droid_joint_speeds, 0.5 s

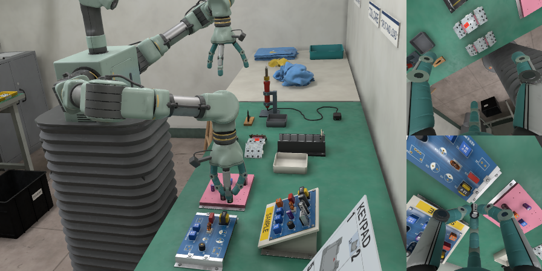R joints 106 48 -117 92 -106 89 94, 527 -318 92, 0 1 -100, -18 98 1, 15, tips 0 -15 147, 13 7 147, -14 8 146. L joints 121 45 -92 109 -107 126 -67, 417 212 311, 0 0 -100, 0 -100 0, 142, tips 0 82 147, 71 -41 147, -71 -41 147. Torso joints 315. Base. Camera 753 -1245 637, -27 89 -37, 96 26 -8

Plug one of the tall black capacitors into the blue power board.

[-0.09, 0.16, 0.00, -0.19, -0.03, -0.01, 0.27, 1.00, 0.000, 0.000, 0.000, 0.000, 0.000, 0.000, 0.000, 0.000, 0.000, 0.00, 0.00, 0.00, 0.00, 0.00, 0.00, 0.00, 0.00, 0.000, 0.000, 0.000, 0.000, 0.000, 0.000, 0.000, 0.000, 0.000, 0.000, 0.000, 0.000, 0.000]
